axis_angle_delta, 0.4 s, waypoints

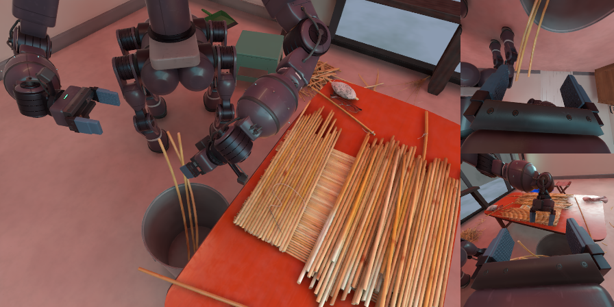R 616 -173 313, 32 94 -10, 95 -31 5, 94. L 687 35 159, -41 -47 -79, 66 -74 10, 94. Camera 1142 34 767, -60 12 -79, 18 98 1

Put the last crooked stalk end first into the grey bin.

right position: 0.0 0.0 0.0
left position: 0.1 0.2 0.3; rotation: -0.23 0.69 -0.69 0.1
